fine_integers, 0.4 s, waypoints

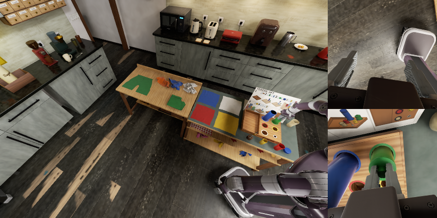R 402 -559 124, 0 0 -100, -82 -57 0, 16. L 261 484 337, 0 0 -100, 0 -100 0, 94. Base. Camera 392 813 1286, 51 -25 -82, -47 -88 -3
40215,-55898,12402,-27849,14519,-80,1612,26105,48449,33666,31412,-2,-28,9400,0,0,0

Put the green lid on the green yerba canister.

40230,-55794,11472,-27860,14521,-117,5,26025,48582,33618,31401,-2,-31,9400,-1,-1,-1
